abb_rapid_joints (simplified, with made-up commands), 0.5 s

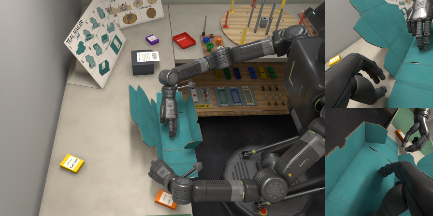R joints 68 12 -53 56 82 -76 -60, 587 -14 776, 2 2 -100, 0 100 2, 96, tips 15 -9 123, 24 104 125, 7 104 126, -10 40 66, -21 39 60. L joints 59 30 -29 50 94 -69 -49, 642 226 795, -2 -45 -89, -68 66 -31, 11, tips 15 -35 124, 24 -60 125, 6 -60 125, -10 -40 66, -21 -39 59. Torso joints 214. Base. Camera 703 887 1922, -5 -66 -75, -100 5 2
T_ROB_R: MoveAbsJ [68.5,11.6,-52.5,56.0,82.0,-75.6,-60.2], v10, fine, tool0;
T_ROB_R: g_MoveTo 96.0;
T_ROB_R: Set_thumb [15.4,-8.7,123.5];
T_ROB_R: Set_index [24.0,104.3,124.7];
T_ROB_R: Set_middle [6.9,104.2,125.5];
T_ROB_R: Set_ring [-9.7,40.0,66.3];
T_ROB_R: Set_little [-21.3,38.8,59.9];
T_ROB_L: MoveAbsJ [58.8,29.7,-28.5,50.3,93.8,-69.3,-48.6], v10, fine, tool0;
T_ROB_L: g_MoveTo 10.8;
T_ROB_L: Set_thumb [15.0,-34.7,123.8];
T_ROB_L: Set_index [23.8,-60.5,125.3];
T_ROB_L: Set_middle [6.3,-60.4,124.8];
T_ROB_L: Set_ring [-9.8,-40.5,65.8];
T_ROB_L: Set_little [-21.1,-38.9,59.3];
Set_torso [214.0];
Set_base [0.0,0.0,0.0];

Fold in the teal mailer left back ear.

T_ROB_R: MoveAbsJ [68.5,11.1,-53.8,54.8,80.7,-75.9,-59.8], v20, fine, tool0;
T_ROB_R: g_MoveTo 83.1;
T_ROB_R: Set_thumb [15.8,-6.1,124.1];
T_ROB_R: Set_index [24.0,104.1,124.7];
T_ROB_R: Set_middle [5.3,96.9,127.1];
T_ROB_R: Set_ring [-10.2,39.5,66.7];
T_ROB_R: Set_little [-21.2,39.3,60.4];
T_ROB_L: MoveAbsJ [62.7,22.2,-28.5,39.7,93.5,-68.7,-55.7], v150, fine, tool0;
T_ROB_L: g_MoveTo 13.0;
T_ROB_L: Set_thumb [14.8,-33.0,124.1];
T_ROB_L: Set_index [24.0,-61.0,125.5];
T_ROB_L: Set_middle [6.3,-61.1,125.0];
T_ROB_L: Set_ring [-9.8,-40.3,66.2];
T_ROB_L: Set_little [-20.4,-38.9,59.6];
Set_base [0.2,0.0,0.0];
